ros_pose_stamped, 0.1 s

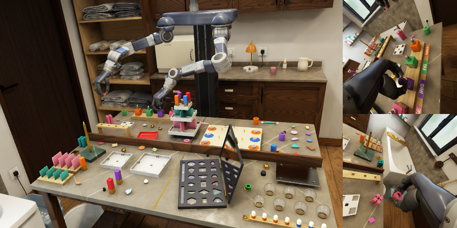R 647 -355 222, 4 -2 -100, 94 -34 5, 18, tips 14 27 124, 24 59 126, 6 61 126, -10 43 56, -22 42 51. L 466 -66 87, 2 -1 -100, -79 61 -2, 31, tips 15 -24 124, 24 -69 125, 6 -71 125, -10 -41 59, -22 -41 54. Base. Camera 1787 873 752, -77 -50 -40, -51 86 -9
right_pose: {position: {x: 0.6466, y: -0.3550, z: 0.2215}, orientation: {x: 0.818, y: 0.575, z: 0.013, w: 0.019}}
right_gripper: {position: 0.0178}
right_thumb: {thumb_x: 0.0144, thumb_y: 0.0272, thumb_z: 0.1244}
right_index: {index_x: 0.0236, index_y: 0.0590, index_z: 0.1258}
right_middle: {middle_x: 0.0060, middle_y: 0.0609, middle_z: 0.1259}
right_ring: {ring_x: -0.0099, ring_y: 0.0427, ring_z: 0.0556}
right_little: {little_x: -0.0219, little_y: 0.0422, little_z: 0.0507}
left_pose: {position: {x: 0.4662, y: -0.0658, z: 0.0866}, orientation: {x: -0.441, y: 0.897, z: -0.008, w: 0.008}}
left_gripper: {position: 0.0305}
left_thumb: {thumb_x: 0.0151, thumb_y: -0.0243, thumb_z: 0.1240}
left_index: {index_x: 0.0239, index_y: -0.0691, index_z: 0.1248}
left_middle: {middle_x: 0.0062, middle_y: -0.0705, middle_z: 0.1254}
left_ring: {ring_x: -0.0101, ring_y: -0.0411, ring_z: 0.0590}
left_little: {little_x: -0.0222, little_y: -0.0407, little_z: 0.0537}
base: {forward: 0.0000, left: 0.0000, turn_left: 0.000}

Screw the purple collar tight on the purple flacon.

right_pose: {position: {x: 0.6466, y: -0.3552, z: 0.2214}, orientation: {x: 0.818, y: 0.575, z: 0.013, w: 0.019}}
right_gripper: {position: 0.0024}
right_thumb: {thumb_x: 0.0160, thumb_y: 0.0402, thumb_z: 0.1213}
right_index: {index_x: 0.0224, index_y: 0.0529, index_z: 0.1238}
right_middle: {middle_x: 0.0054, middle_y: 0.0513, middle_z: 0.1212}
right_ring: {ring_x: -0.0101, ring_y: 0.0421, ring_z: 0.0560}
right_little: {little_x: -0.0216, little_y: 0.0422, little_z: 0.0509}
left_pose: {position: {x: 0.4676, y: -0.0670, z: 0.0868}, orientation: {x: -0.629, y: 0.778, z: -0.006, w: 0.009}}
left_gripper: {position: 0.0311}
left_thumb: {thumb_x: 0.0152, thumb_y: -0.0239, thumb_z: 0.1240}
left_index: {index_x: 0.0238, index_y: -0.0699, index_z: 0.1253}
left_middle: {middle_x: 0.0062, middle_y: -0.0707, middle_z: 0.1254}
left_ring: {ring_x: -0.0101, ring_y: -0.0407, ring_z: 0.0641}
left_little: {little_x: -0.0217, little_y: -0.0396, little_z: 0.0569}
base: {forward: 0.0001, left: 0.0000, turn_left: 0.000}
